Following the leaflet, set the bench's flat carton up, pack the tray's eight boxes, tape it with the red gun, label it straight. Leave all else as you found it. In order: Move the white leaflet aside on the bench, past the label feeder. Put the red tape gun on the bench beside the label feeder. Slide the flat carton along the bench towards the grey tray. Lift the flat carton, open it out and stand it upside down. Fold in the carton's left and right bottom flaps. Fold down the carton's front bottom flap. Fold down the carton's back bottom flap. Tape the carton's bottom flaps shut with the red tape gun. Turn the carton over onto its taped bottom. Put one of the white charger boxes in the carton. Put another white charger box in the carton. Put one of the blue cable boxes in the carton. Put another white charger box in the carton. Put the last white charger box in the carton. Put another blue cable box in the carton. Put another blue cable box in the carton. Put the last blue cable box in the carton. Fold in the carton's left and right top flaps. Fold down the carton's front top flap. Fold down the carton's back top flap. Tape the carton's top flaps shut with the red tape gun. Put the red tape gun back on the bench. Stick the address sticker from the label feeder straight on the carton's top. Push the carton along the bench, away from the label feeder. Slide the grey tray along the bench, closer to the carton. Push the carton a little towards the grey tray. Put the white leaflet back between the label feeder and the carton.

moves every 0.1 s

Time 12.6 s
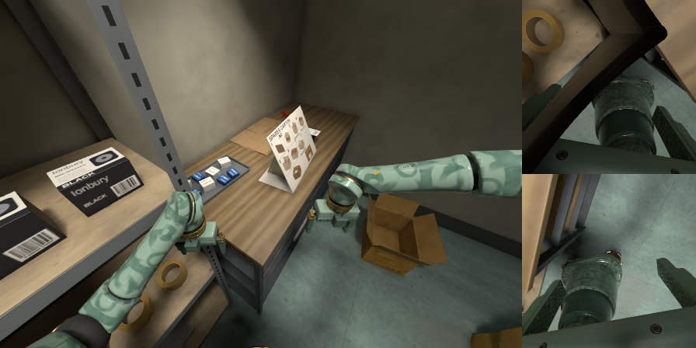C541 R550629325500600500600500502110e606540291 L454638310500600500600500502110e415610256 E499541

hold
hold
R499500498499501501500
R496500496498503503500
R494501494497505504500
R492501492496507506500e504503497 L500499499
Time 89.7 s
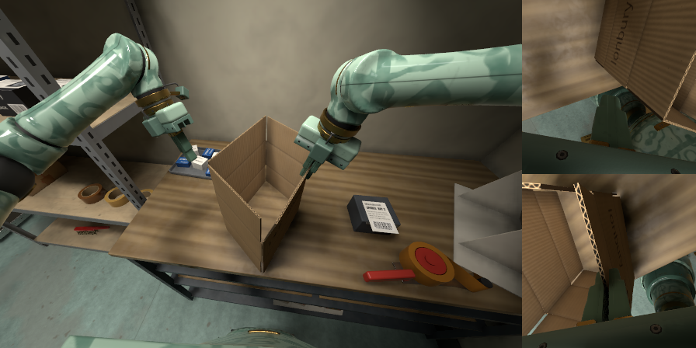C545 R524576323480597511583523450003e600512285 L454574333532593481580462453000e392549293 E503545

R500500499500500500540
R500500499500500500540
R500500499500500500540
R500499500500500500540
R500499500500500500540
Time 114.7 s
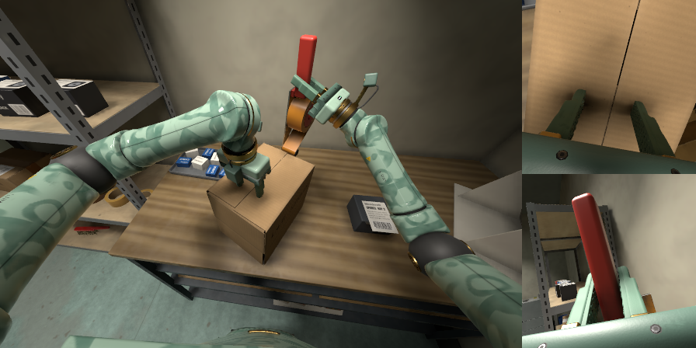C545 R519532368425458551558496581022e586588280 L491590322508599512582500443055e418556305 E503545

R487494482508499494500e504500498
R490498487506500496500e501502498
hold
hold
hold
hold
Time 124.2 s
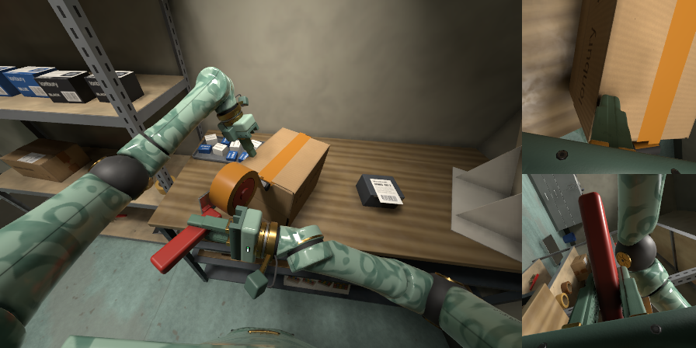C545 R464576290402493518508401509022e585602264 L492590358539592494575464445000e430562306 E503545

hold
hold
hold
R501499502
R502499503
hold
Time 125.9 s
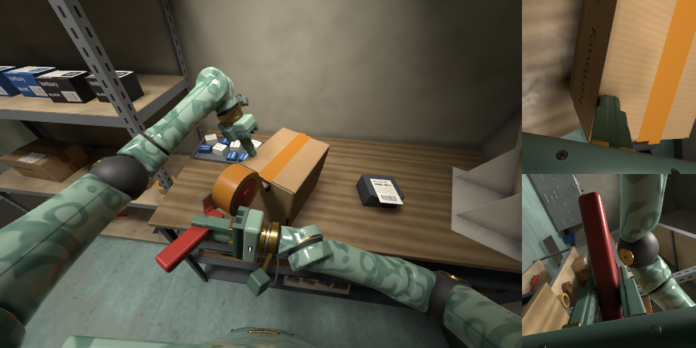C545 R464578291402493518509401510022e587601265 L492590358539592494575464445000e430562306 E503545

R502516502
R502516502
R502514502
R501510503
R501507503
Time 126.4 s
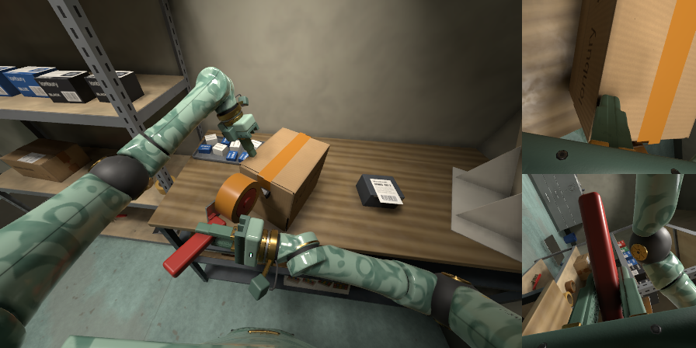C545 R464585291402493518509401510022e588601264 L492590358539592494575464445000e430562306 E503545

R502504502
R502502502
hold
hold
R505487507496501503500
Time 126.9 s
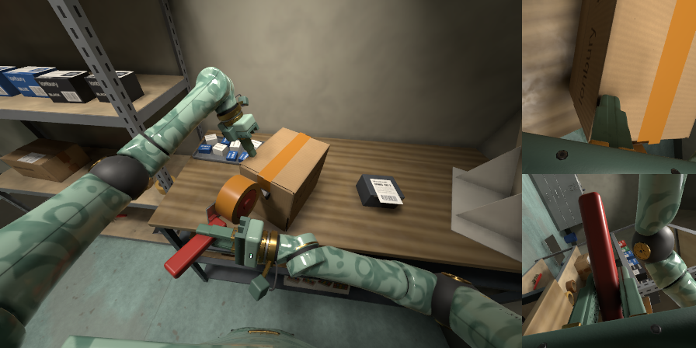C545 R464586291402493518509401510022e589601264 L492590358539592494575464445000e430562306 E503545

R508474511490501507500
R510469514488500509500
R511469515487500509500
R512469518487501509500
R513470519488501509500
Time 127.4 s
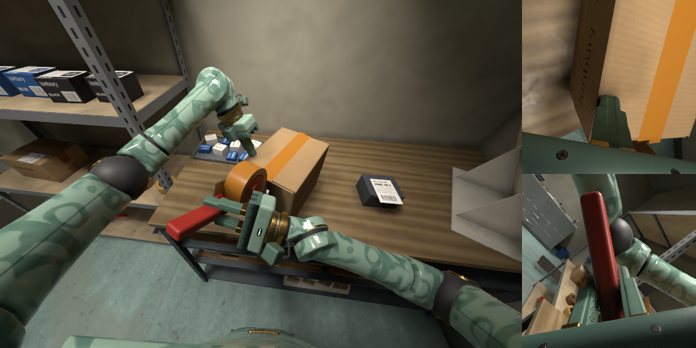C545 R469572297404482521525409534022e589600265 L492590358539592494575464445000e430562306 E503545

R514471520488500510500
R515472522488500510500
R515474523488501509500
R516476523488501509500
R516478523489500509500
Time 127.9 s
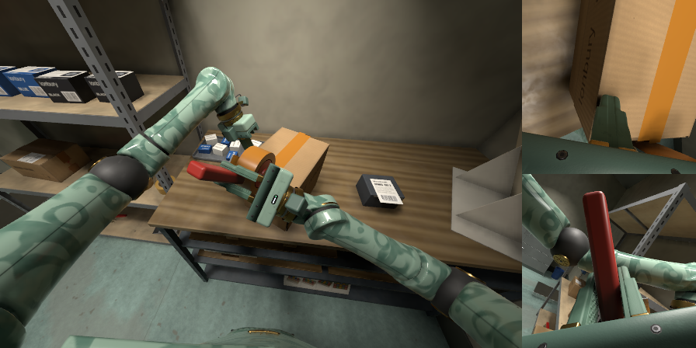C545 R478557309409469529542430558023e591598266 L492590358539592494575464445000e430562306 E503545

R514480521490500508500
R506486509494500505500
R496489495498500502500
R489485486502500499500
R488480484503500498500e464522488
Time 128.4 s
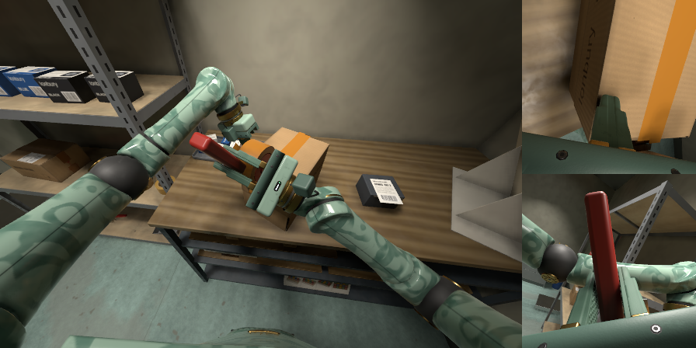C545 R478549310411466531546438563023e584603264 L492590358539592494576464445000e430562306 E503545

R492485490e475513492
Re490504498
R499498500e500500501
R500499500e501500502
Re502499501
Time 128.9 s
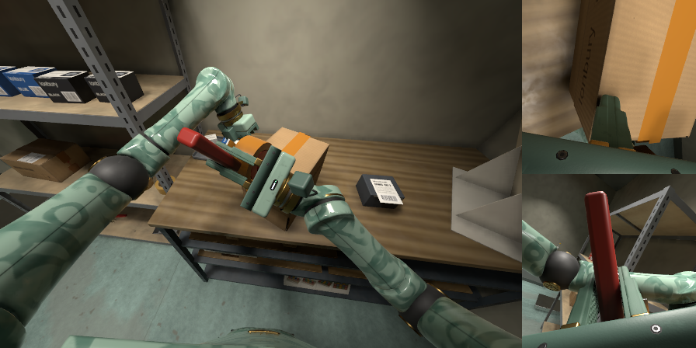C545 R476546308411466531546437563023e578606262 L492590358539592494575464445000e430562306 E503545

hold
hold
R499486494500499497500e492500505 L500498499
R503473488499498493500e491495515 L500489499
R522471489497495485500 L497477499501501499500
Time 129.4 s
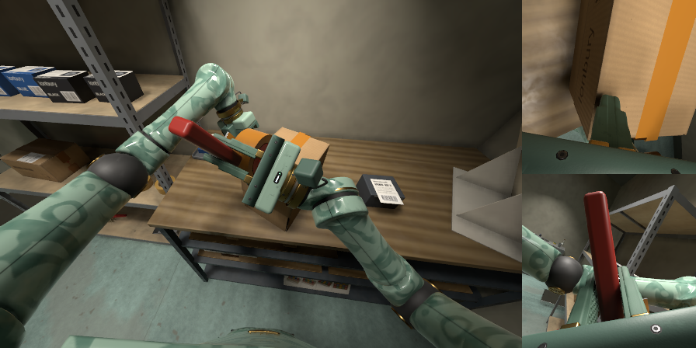C545 R477541305409471530542436564023e575606263 L492588357539592493576464445000e430561306 E503545

R543481494495492477500 L493470498503503497500
R558501501494494474500e588431520 L488479497505505493500
R563520507493497475500e582441490 L482492495507507490500
R560533508493498477500e567457471 L477502494507508489500
R557539509493500479500 L477506493508509489500
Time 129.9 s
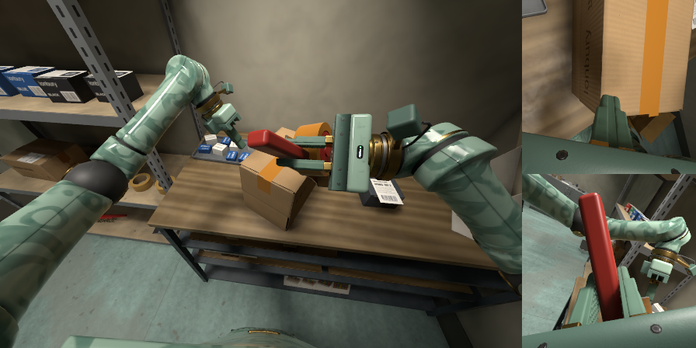C545 R504545306404513523509435576022e612578267 L484580356550587498565461435000e419563303 E503545

R556544510493501481500 L480508493508509489500
R556545510492501483500 L481509492508509489500
R556546509492502483500 L481511492508509489500
R555547508492503483500 L481512491507509489500e487526480
R556547507492503484500 L482513490507509489500e490525480
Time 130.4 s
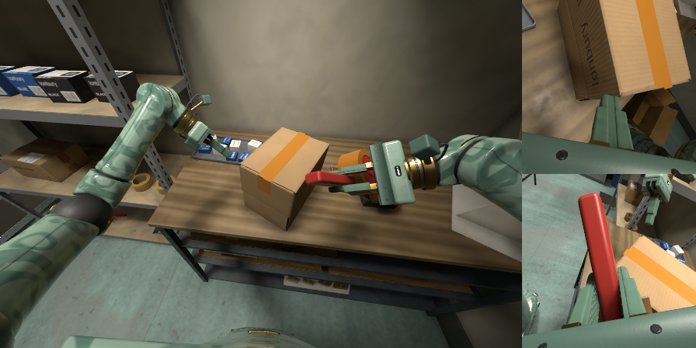C545 R536571311415547522493448585022e628567248 L473586351568573500542461418000e409577294 E503545

R557546505491503485500 L483514490508509490500e491523480
R557546504491503485500 L483514490508509490500e492521480
R558546504490504485500 L483514490507509489500
R559545503490504485500 L484515490507509489500
R560544501490504485500 L485515489508509489500
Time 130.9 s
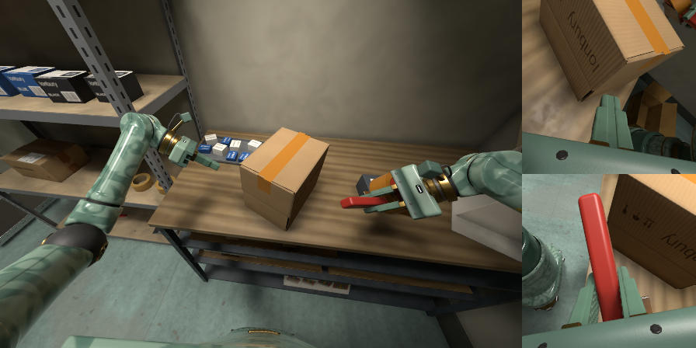C545 R563593314428568516488465593022e633559239 L465593347580560498523466409000e405588283 E503545

R560543500490505485500 L486515489508509489500
R561543498489505485500 L486515489507509489500
R562541497489505485500 L487514489507509489500
R562540495489505486500 L487514489508509490500
R558540494489505486500 L488514490508509490500
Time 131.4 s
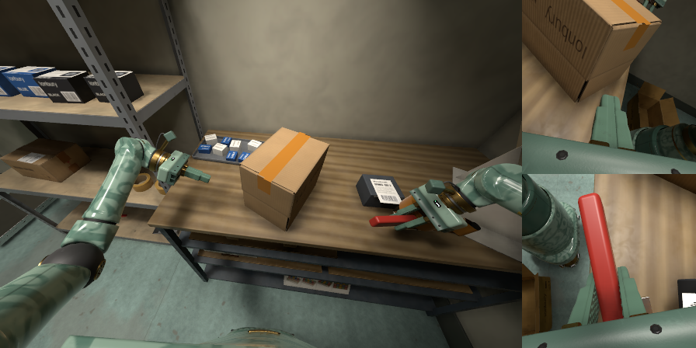C545 R596618313449586504491490599022e633559238 L457602340590542491500479402000e404595276 E503545

R551541495491504488500 L489513490507509490500
R534544497494502491500 L489512490507509489500
R518544498 L489512490507510489500
R507538498500501496500 L489511491508510489500
R503527499 L490509492507509490500
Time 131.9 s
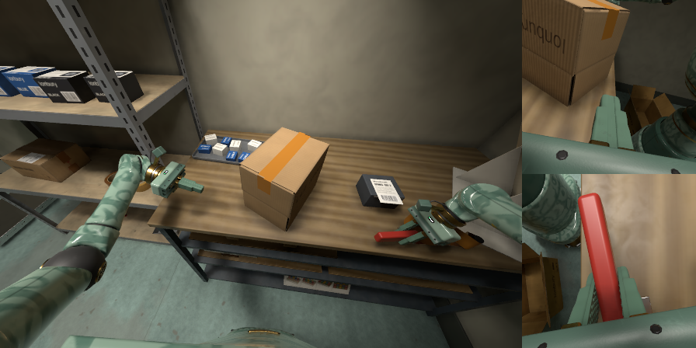C545 R608639311457590499493498600022e629568242 L451608336595525479480495402000e405596275 E503545

R502517499 L492507493506507492500
R502509499 L494505495504505494500
R500505499 L497502497502503497500
hold
hold
L501500500
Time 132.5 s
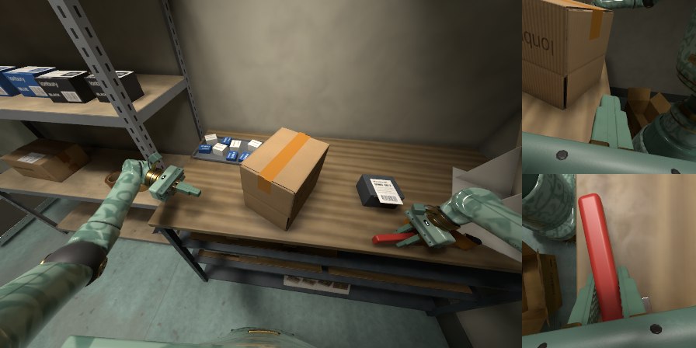C545 R609642312459591499493498600022e629570243 L450610334595519474474501404000e405594277 E503545

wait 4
L501500500
hold
hold
hold
R501499500501500500500
hold
hold
L500499499
R500498499
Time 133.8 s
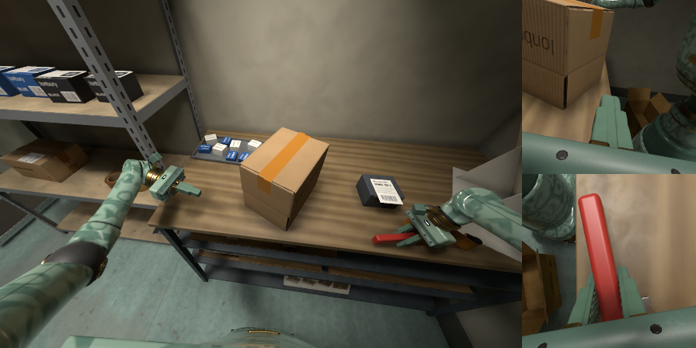C545 R609642312459591499493498600022e628570242 L450610334595519474474501404000e405595276 E503545

hold
hold
R500499500
hold
R500500500500500500540 L500500499500500500540
R500499500500500500540 L500500499500500500540
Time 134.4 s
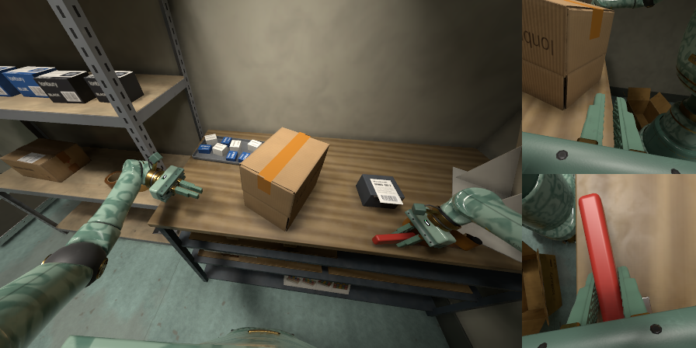C545 R609642312459591499493498600023e628570242 L450610334595519474474501404011e405595276 E503545

R500499500500500500540 L499499500500500500540
R500500500500500500526 L500499500500500500540
hold
hold
R499492499500500501500
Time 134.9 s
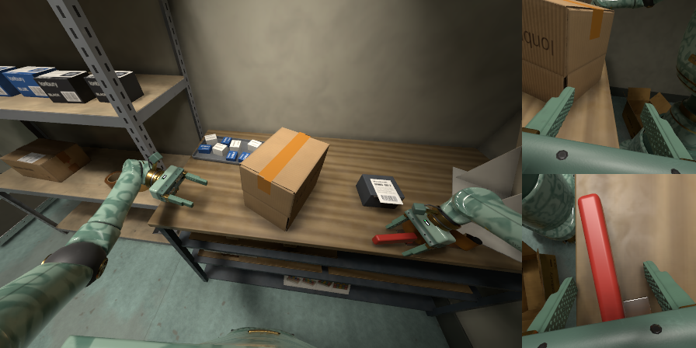C545 R608642312459591499493498600080e628570243 L450610334595519474474501404079e405595276 E503545

R499480498499500502500
R497464499500501502500
R491450500500501503500
R475452501501502508500
R453469502502504515500
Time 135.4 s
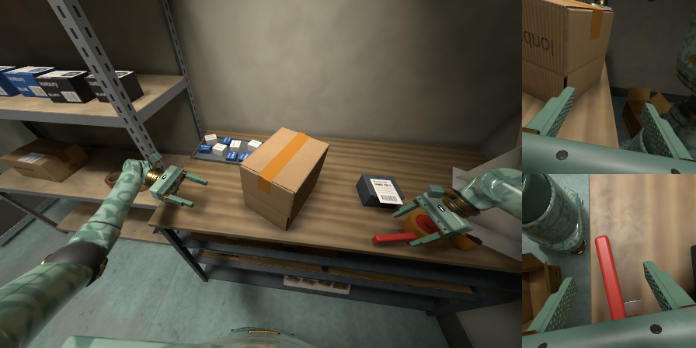C545 R604623312454589500495497600080e632562240 L450610334595519474474501404079e405595277 E503545

R437484503502506521500
R431489503502507523500
R430490503502507524500
R431491503503507524500
R432491504503507524500
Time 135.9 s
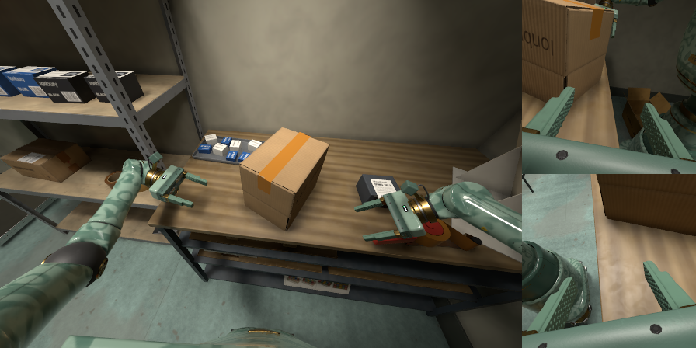C545 R566616314422561512511494599080e630568238 L450610334595519474474501404079e405595276 E503545

R432490504503507524500
R432489504503507524500
R432489503503507524500
R441490503503506521500e476536500
R454492502502505516500
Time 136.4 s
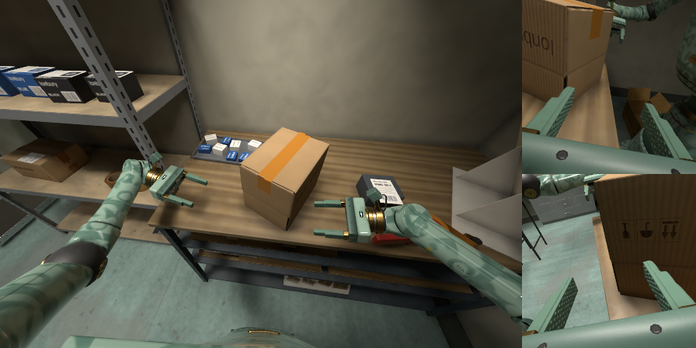C545 R533611316406526523523497597080e620586238 L450610334595519474474501404079e405595276 E503545

R471495501502504511500
R487498500
hold
hold
hold
B501500499
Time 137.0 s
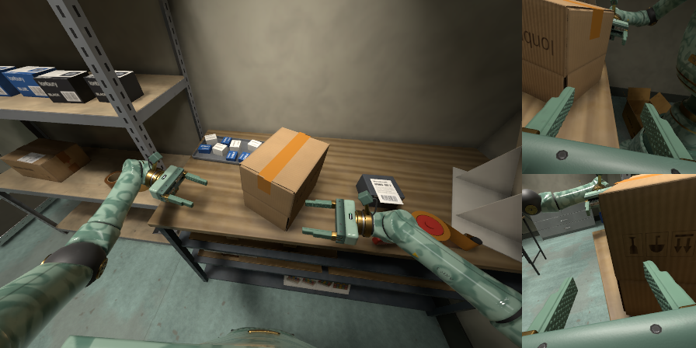C545 R528610316405519526526497596080e616592238 L450610334595519474474501404079e405595276 E503545

B504501494
L500500500 B509502488
B513503482
B517504477
B521505472
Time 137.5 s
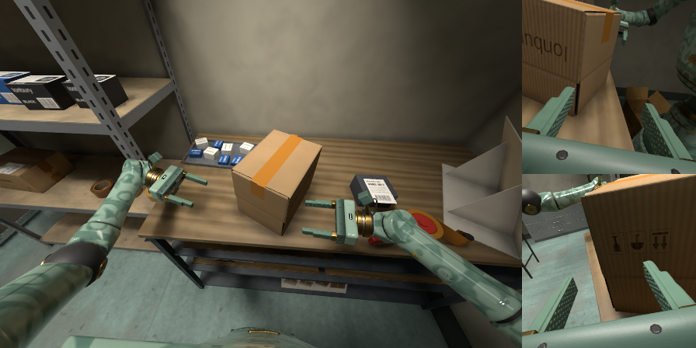C545 R528610316405519526526497596080e616592238 L450610334595519474474501404079e405595275 E503545

B524506468
B527507464
B529507462
B529506461
B530506461
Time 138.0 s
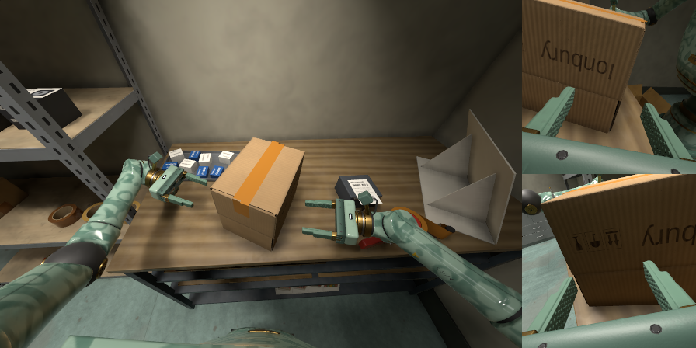C545 R528610316405519526526497596080e616592238 L450610334595519474474501404079e405595273 E503545

B529507461
B527507463
B525506466
B522505471
B519504475
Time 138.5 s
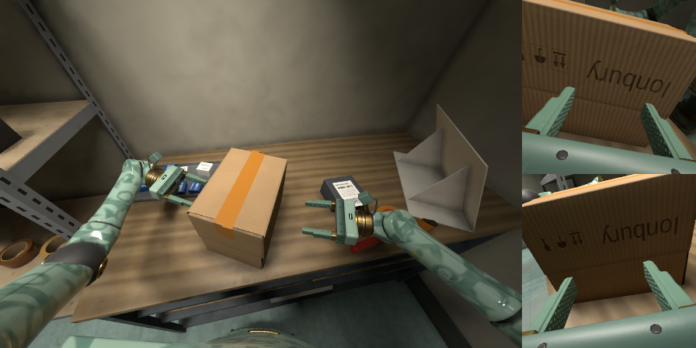C545 R528610316405519526526497596080e616591238 L450610334595519474474501404079e405595274 E503545

B515504480
B511503486
B506501493
hold
hold
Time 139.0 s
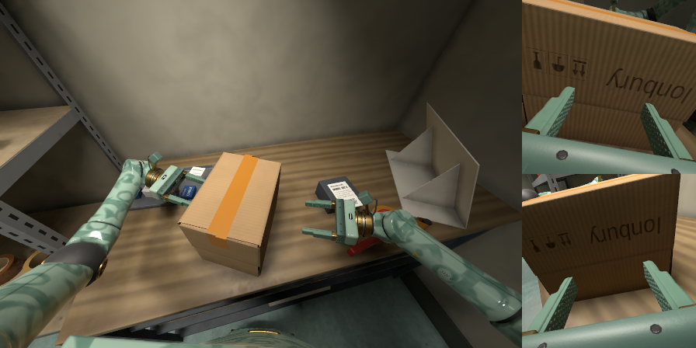C545 R528610316405519526526497596080e616592238 L450610334595519474474501404079e405595276 E503545

hold
hold
hold
hold
hold
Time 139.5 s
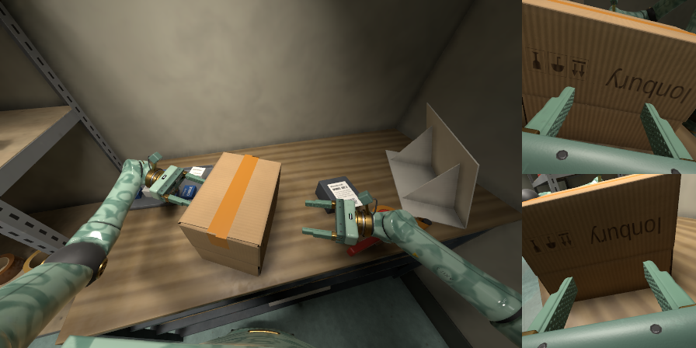C545 R528610316405519526526497596080e616592238 L450610334595519474474501404079e405595276 E503545

Re492510495
Re483519490
R499500499e477524488
Re474524489
Re471524491
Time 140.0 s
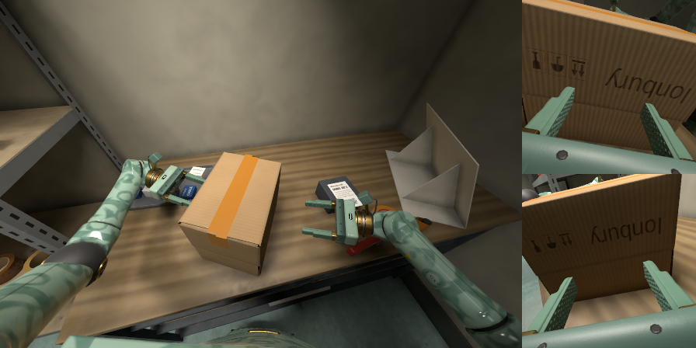C545 R528610316405519526526497596080e607601233 L450610334595519474474501404079e405595277 E503545

Re472521493
R500500500
hold
hold
hold
R471499501499500500500 L509499494
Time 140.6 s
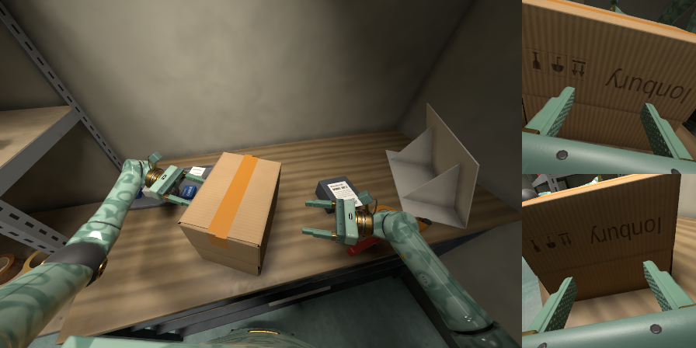C545 R528610316405519526526497596080e600606231 L450610334595519474474501404079e405595276 E503545

R446499502498500500500e471514514 L517498490499499500500
R446498503498500500500 L517500491
R462499503 L513500494
R482500502 L508499497
R494499501
